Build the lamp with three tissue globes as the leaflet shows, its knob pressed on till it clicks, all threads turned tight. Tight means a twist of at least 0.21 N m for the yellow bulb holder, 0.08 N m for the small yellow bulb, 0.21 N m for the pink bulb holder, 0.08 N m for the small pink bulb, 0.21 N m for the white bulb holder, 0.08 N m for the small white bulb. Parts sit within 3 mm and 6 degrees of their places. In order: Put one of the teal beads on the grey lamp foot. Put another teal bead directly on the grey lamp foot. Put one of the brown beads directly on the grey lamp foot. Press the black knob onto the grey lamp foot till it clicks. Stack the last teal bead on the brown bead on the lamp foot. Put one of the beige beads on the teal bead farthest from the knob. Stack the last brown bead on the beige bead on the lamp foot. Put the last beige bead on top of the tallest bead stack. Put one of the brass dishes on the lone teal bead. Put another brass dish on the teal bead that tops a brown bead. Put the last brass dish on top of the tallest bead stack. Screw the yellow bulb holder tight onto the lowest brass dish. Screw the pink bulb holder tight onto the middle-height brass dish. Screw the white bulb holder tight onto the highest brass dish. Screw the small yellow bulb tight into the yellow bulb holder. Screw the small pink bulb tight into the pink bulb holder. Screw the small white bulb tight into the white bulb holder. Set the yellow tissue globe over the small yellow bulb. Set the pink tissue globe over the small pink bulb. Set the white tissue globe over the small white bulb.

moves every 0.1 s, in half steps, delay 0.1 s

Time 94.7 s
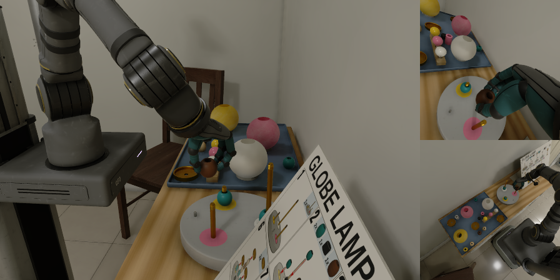C522 R498563371487597522587500549025t513519604i517557605m503557605e435484398

R506534464498512500500
R504538480
R501528492498504500500
hold
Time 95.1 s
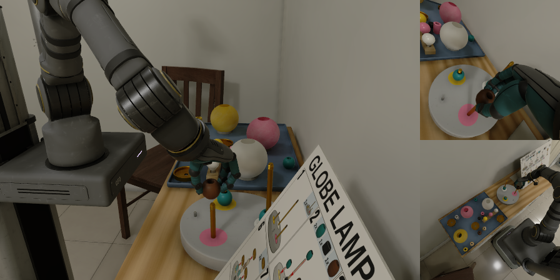C522 R499570365489597522590500543025t513519604i517557605m503557605e437488392

hold
R502500500
hold
hold
R502502502
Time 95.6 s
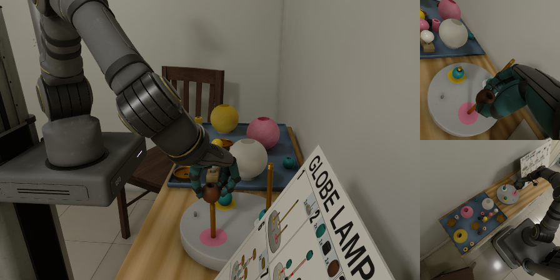C522 R499570365489597522591501542025t513519604i517557605m503557605e437488392

R504506502
R504510502
R502512500
R500514500
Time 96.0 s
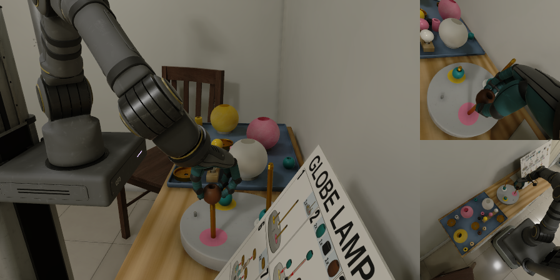C522 R500571365489597522591501542025t513519604i517557605m503557605e438488392

R500518500
R500528500
R500538500
R500548500
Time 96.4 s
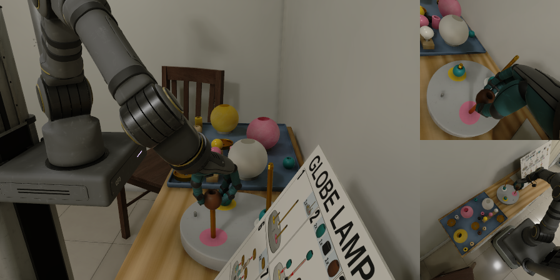C522 R500576365489597522591501542025t513519604i517557605m503557605e439490390

R500554500t500517496i500491498
R502554500
R502550500
R502542500
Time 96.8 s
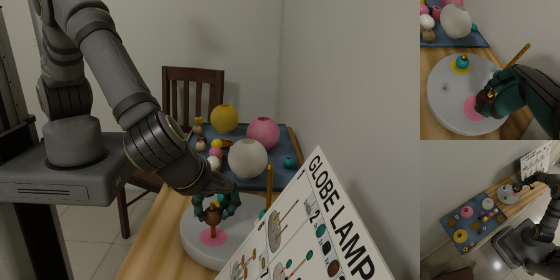C522 R500584365489597522591501542025t512519604i518557605m503557606e440492387

R500532500
R500518500
hold
hold
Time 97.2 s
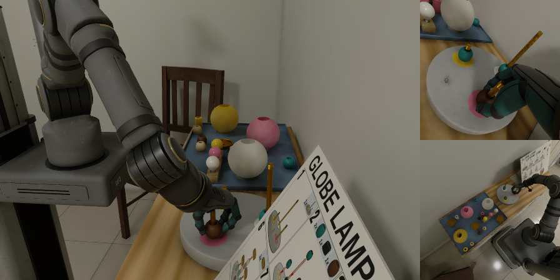C522 R500590365489597522591501542025t512519604i518557605m503557606e442495385

hold
Rt500508498i500495499m500496499
Rt501500500i500499500m500499500
Rt500499500i500501500m500501500
Rt500499500i500502500m500502500
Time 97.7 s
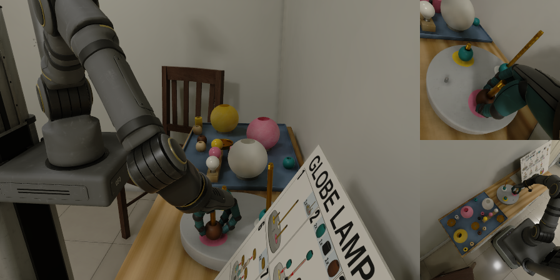C522 R500590365489597522591501542027t512518604i518557605m503558606e442495385

Rt500499500i500503500m500503500
R500498498t500498500i500503500m500503500
R502484496t500493500i500508500m500508500
R505468492t500495500
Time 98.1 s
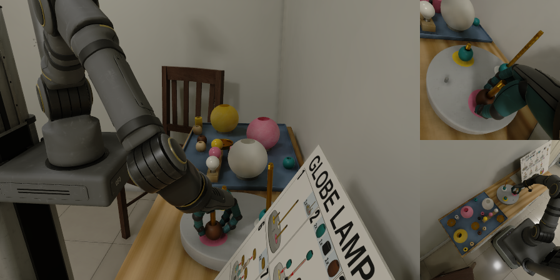C522 R500590365489597522591501542033t512516604i518561605m503561606e442495385

R504460496m500505499
R504464500
R505472513
R506476521
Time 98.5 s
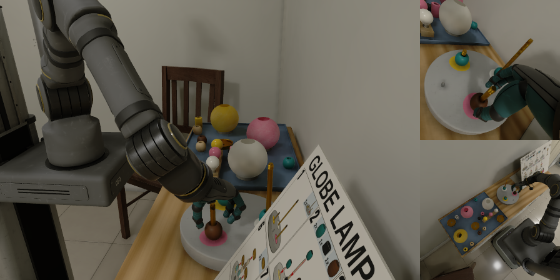C522 R500584364489597522591501542043t512512604i518567605m503568605e441492387

R508478537
R509476551500496498500
R512472576498490498500
R513470598496484498500
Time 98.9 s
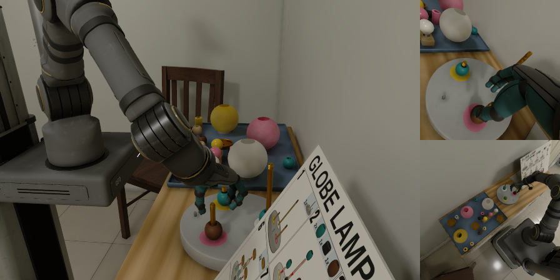C522 R502580372489597522590500543043t512512604i518567605m503568605e439488393

R515470616494478497500
R515472624492474495500
R516476629492472495500
R516478630493470493500
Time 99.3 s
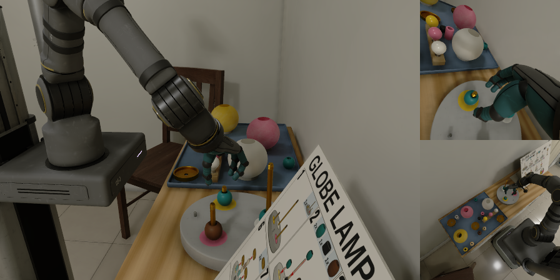C522 R504575392489598516583500555043t512512604i518567605m503568605e436482403

R516482632493468493500
R514484632493468493500
R514488632493468493500
R514490632493468491500
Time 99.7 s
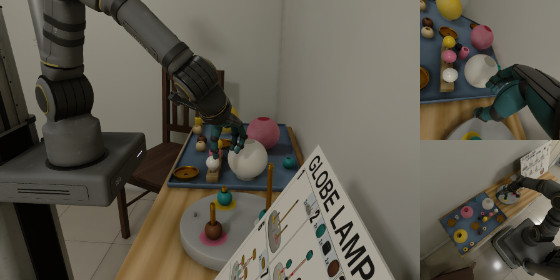C522 R507572415491599509571500570043t512512604i518567605m503568605e434479411

R514496632493468491500
R514500632495470491500
R514506630495470491500
R514512628497472492500
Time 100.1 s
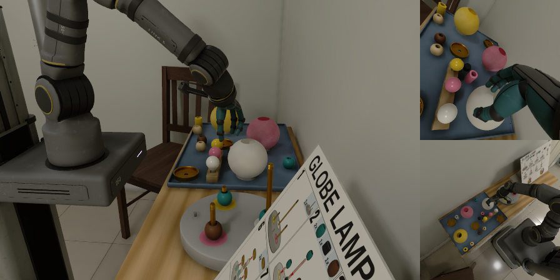C522 R510571439495600503556501583043t512512604i518567605m503568605e436479415

R513522622497476492500
R512530610497480492500
R509538585499486494500
R507544561
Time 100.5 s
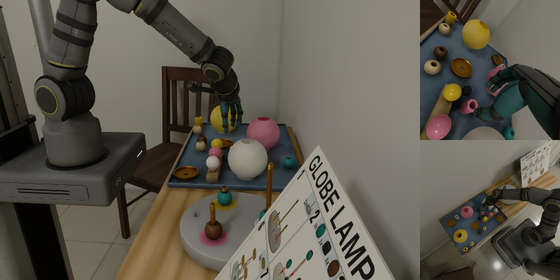C522 R512575460499600500543501590043t512512604i518567605m503568605e444483418

R504550535
R502552518
R501536506
R500518502
